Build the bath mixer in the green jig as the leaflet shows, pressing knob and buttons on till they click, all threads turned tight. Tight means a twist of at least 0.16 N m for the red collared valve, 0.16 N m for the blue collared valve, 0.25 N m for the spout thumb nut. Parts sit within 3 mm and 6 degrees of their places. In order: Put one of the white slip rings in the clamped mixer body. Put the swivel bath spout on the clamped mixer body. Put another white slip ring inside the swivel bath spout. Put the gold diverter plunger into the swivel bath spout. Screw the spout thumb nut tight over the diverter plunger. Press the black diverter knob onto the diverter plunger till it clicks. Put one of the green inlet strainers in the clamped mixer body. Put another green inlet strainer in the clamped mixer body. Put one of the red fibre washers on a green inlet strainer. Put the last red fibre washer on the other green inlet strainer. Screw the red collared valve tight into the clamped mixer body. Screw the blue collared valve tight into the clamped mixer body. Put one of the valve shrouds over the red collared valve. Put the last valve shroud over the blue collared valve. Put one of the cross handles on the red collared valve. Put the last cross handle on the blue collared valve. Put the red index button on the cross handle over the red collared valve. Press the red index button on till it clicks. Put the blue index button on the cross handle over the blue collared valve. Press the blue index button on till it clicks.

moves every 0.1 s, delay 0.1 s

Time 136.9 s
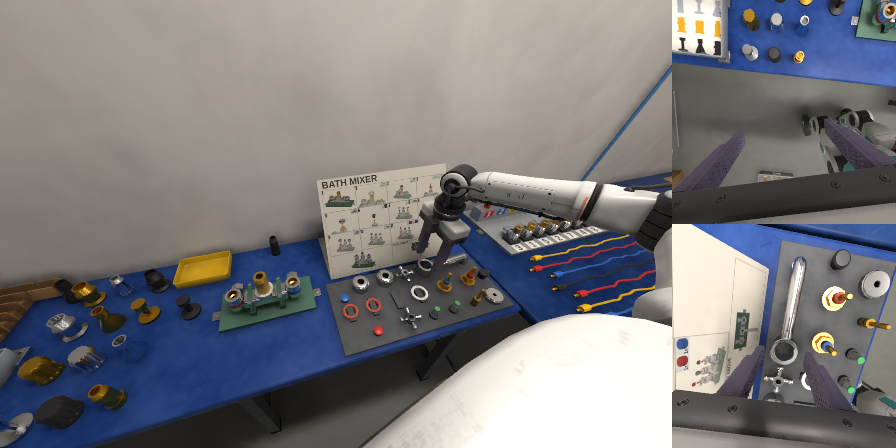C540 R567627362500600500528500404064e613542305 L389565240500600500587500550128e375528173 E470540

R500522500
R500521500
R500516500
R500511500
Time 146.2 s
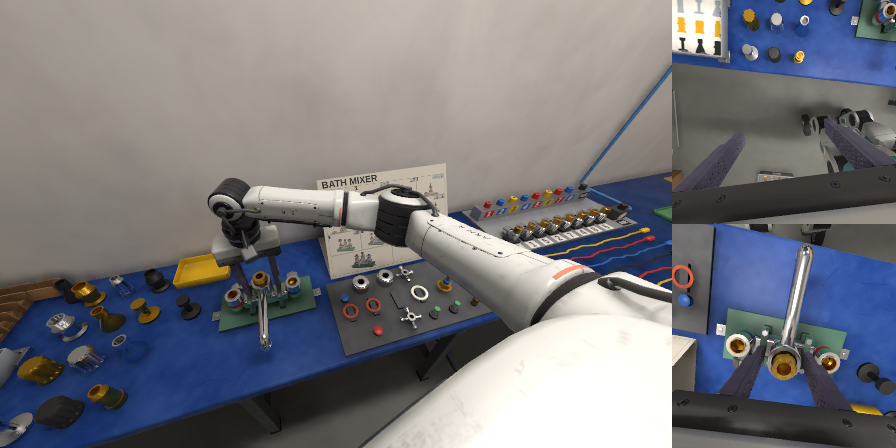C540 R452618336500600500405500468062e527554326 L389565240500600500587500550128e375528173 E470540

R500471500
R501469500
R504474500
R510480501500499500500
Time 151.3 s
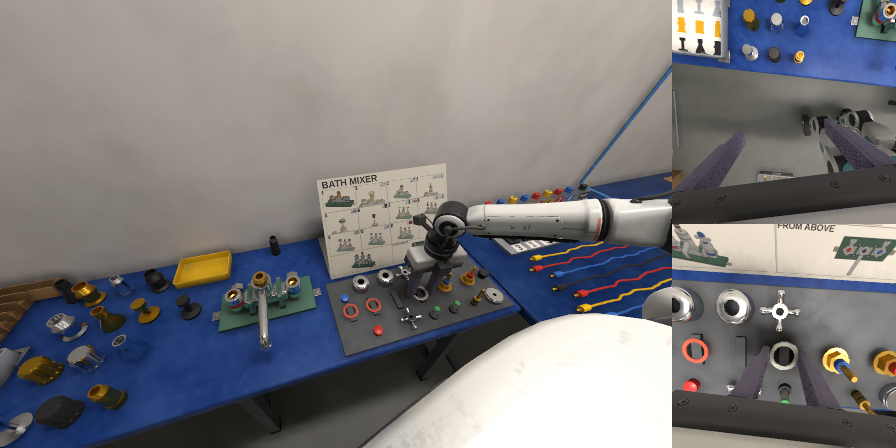C540 R558636341500600500598500518046e616540302 L389565240500600500587500550128e375528173 E470540

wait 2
R498491500
R494482500
R484478499
R473479499
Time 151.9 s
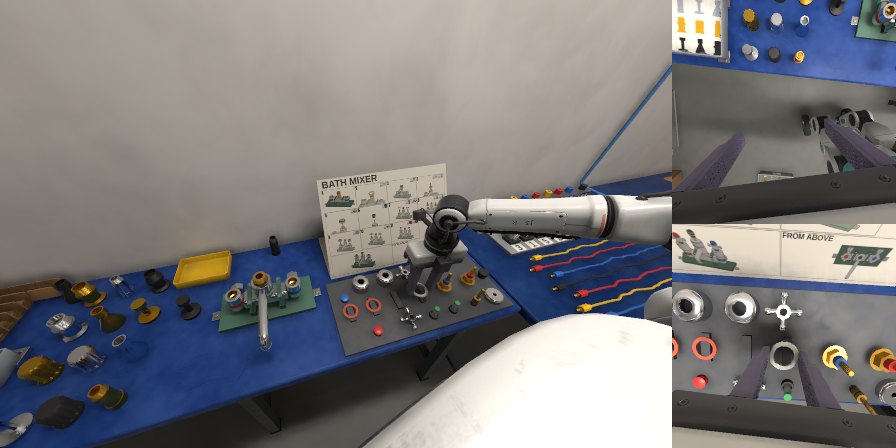C540 R555629341500600500598500518046e615539302 L389565240500600500587500550128e375528173 E470540

R461480498
R453481497e474510527
R450483497
R449485497
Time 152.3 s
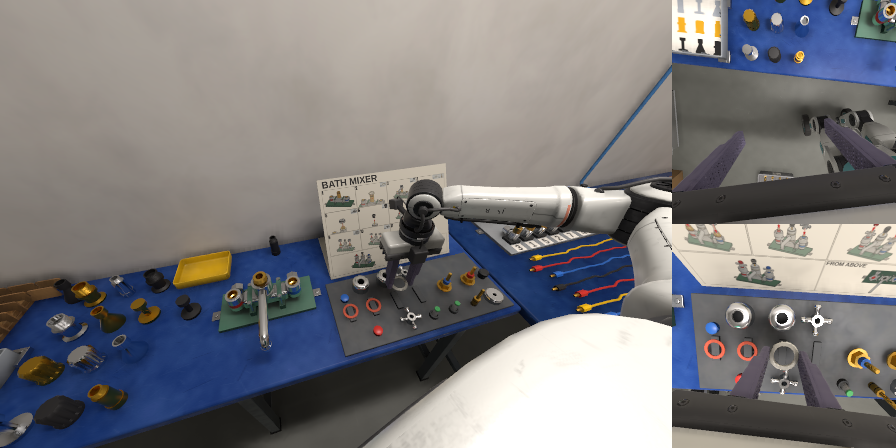C540 R535621340500600500598500518046e605544313 L389565240500600500587500550128e375528173 E470540

R449486497
R449485498
R449486497
R448486497
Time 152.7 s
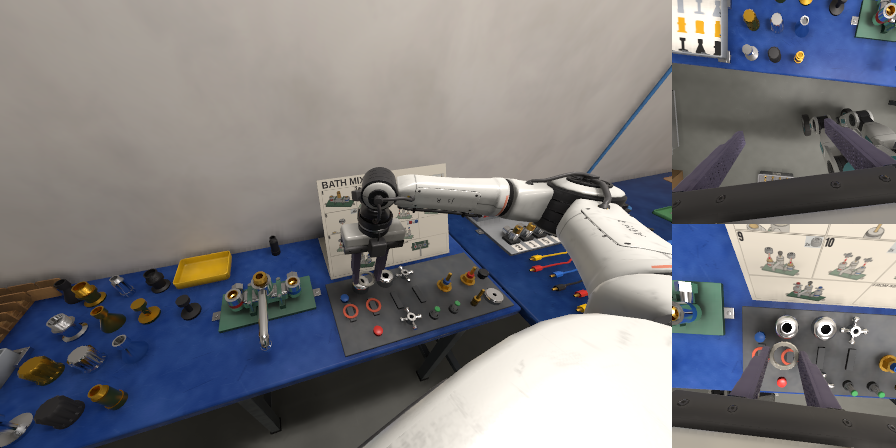C540 R513615339500600500598500518046e586548325 L389565240500600500587500550128e375528173 E470540

R448485497
R449485497
R449486497
R449486497
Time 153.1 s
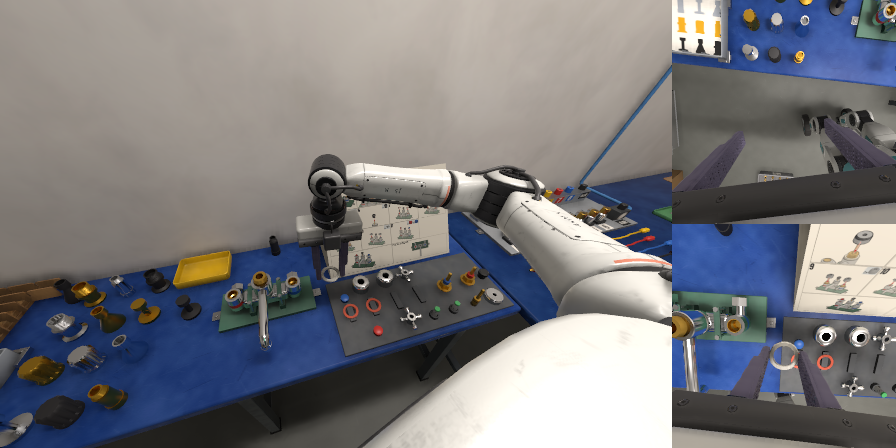C540 R490608338500600500598500518046e564548331 L389565240500600500587500550128e375528173 E470540

R449486497
R450486497
R453488497
R456491498
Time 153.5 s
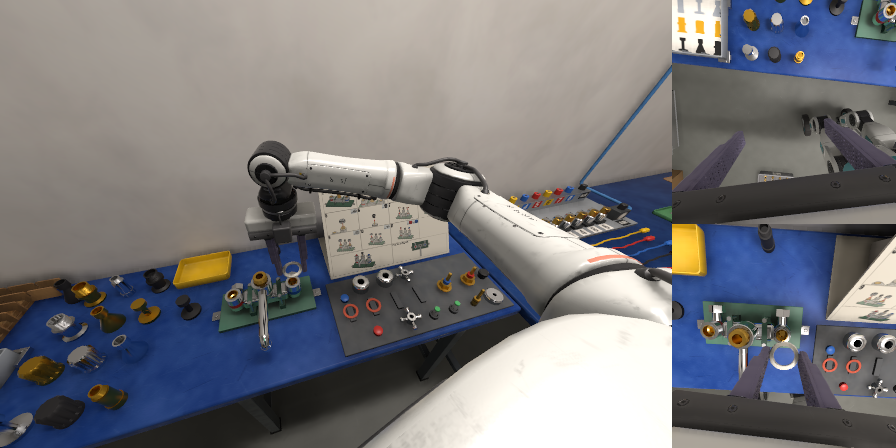C540 R468602336500600500598500518046e542545332 L389565240500600500587500550128e375528173 E470540

R462496498
R469500498
R478507499
R487512500
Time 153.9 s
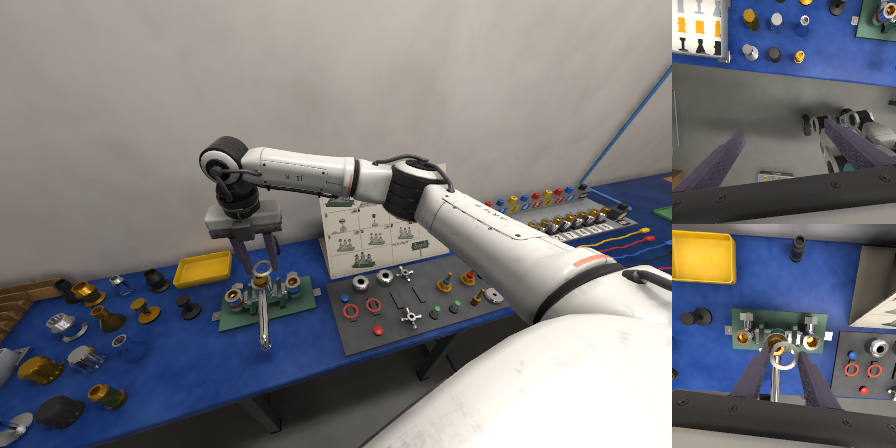C540 R454602335500600500598500518046e528544328 L389565240500600500587500550128e375528173 E470540

R494513500
R499511500
R500506500
hold
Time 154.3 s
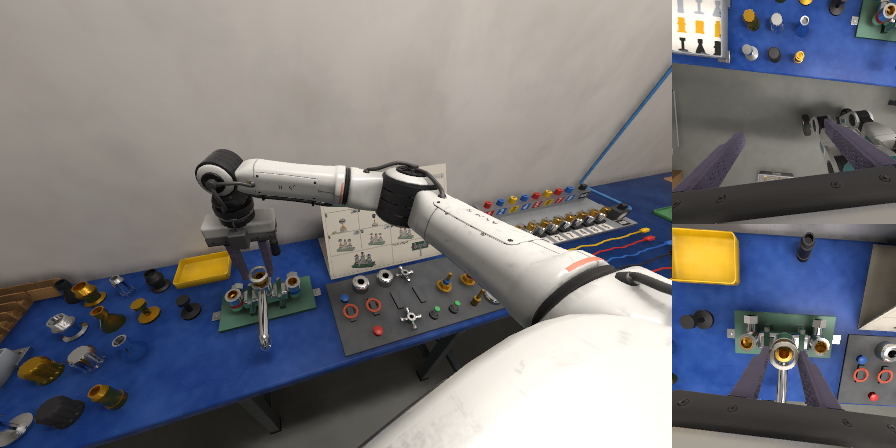C540 R452607335500600500598500518046e527546328 L389565240500600500587500550128e375528173 E470540

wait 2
R500500500
R500501500
R500503500
R500504500
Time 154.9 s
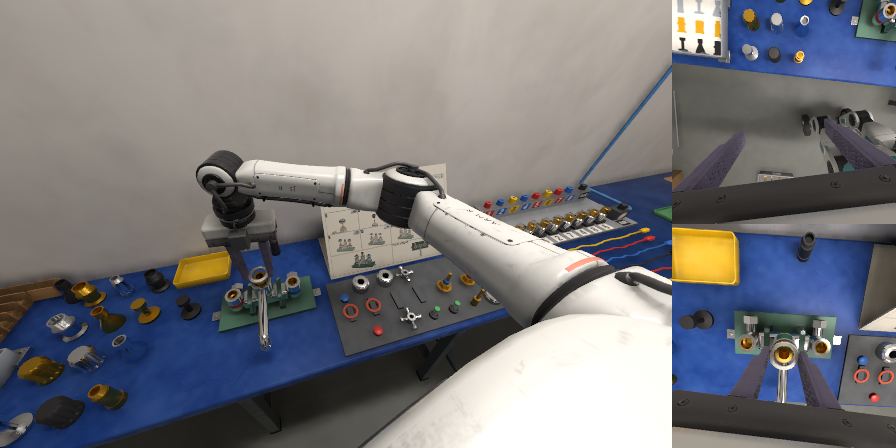C540 R452607335500600500598500518046e527546328 L389565240500600500587500550128e375528173 E470540

R500505500
R500505500
R500506500
R500506500
